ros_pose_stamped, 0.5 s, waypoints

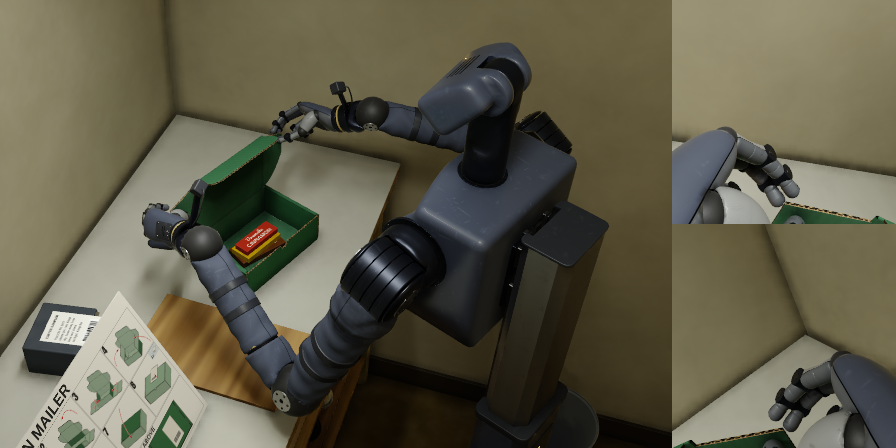R 643 -164 189, 39 75 -53, 89 -47 0, 14, tips 16 35 122, 23 64 125, 6 64 124, -10 40 64, -21 39 58. L 628 169 189, 46 -71 -53, -84 -55 0, 14, tips 16 -35 122, 23 -64 124, 6 -64 124, -10 -40 64, -21 -40 58. Base. Camera -499 1075 1486, 45 -58 -68, -76 -64 4
right_pose: {position: {x: 0.6426, y: -0.1641, z: 0.1892}, orientation: {x: -0.749, y: -0.451, z: -0.415, w: 0.252}}
right_gripper: {position: 0.0142}
right_thumb: {thumb_x: 0.0158, thumb_y: 0.0350, thumb_z: 0.1223}
right_index: {index_x: 0.0233, index_y: 0.0645, index_z: 0.1245}
right_middle: {middle_x: 0.0061, middle_y: 0.0638, middle_z: 0.1239}
right_ring: {ring_x: -0.0102, ring_y: 0.0403, ring_z: 0.0645}
right_little: {little_x: -0.0214, little_y: 0.0390, little_z: 0.0583}
left_pose: {position: {x: 0.6282, y: 0.1688, z: 0.1894}, orientation: {x: 0.769, y: -0.417, z: 0.426, w: 0.231}}
left_gripper: {position: 0.0139}
left_thumb: {thumb_x: 0.0155, thumb_y: -0.0350, thumb_z: 0.1225}
left_index: {index_x: 0.0231, index_y: -0.0635, index_z: 0.1241}
left_middle: {middle_x: 0.0064, middle_y: -0.0644, middle_z: 0.1239}
left_ring: {ring_x: -0.0098, ring_y: -0.0404, ring_z: 0.0644}
left_little: {little_x: -0.0214, little_y: -0.0397, little_z: 0.0584}
base: {forward: 0.0000, left: 0.0000, turn_left: 0.000}

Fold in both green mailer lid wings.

right_pose: {position: {x: 0.6413, y: -0.1537, z: 0.1879}, orientation: {x: -0.754, y: -0.442, z: -0.418, w: 0.247}}
right_gripper: {position: 0.0000}
right_thumb: {thumb_x: 0.0196, thumb_y: 0.0652, thumb_z: 0.1084}
right_index: {index_x: 0.0208, index_y: 0.0470, index_z: 0.1185}
right_middle: {middle_x: 0.0052, middle_y: 0.0465, middle_z: 0.1171}
right_ring: {ring_x: -0.0105, ring_y: 0.0405, ring_z: 0.0611}
right_little: {little_x: -0.0201, little_y: 0.0393, little_z: 0.0549}
left_pose: {position: {x: 0.6286, y: 0.1583, z: 0.1881}, orientation: {x: 0.773, y: -0.409, z: 0.428, w: 0.227}}
left_gripper: {position: 0.0107}
left_thumb: {thumb_x: 0.0147, thumb_y: -0.0346, thumb_z: 0.1237}
left_index: {index_x: 0.0241, index_y: -0.0614, index_z: 0.1251}
left_middle: {middle_x: 0.0064, middle_y: -0.0589, middle_z: 0.1250}
left_ring: {ring_x: -0.0098, ring_y: -0.0405, ring_z: 0.0662}
left_little: {little_x: -0.0215, little_y: -0.0386, little_z: 0.0601}
base: {forward: -0.0001, left: 0.0000, turn_left: 0.000}
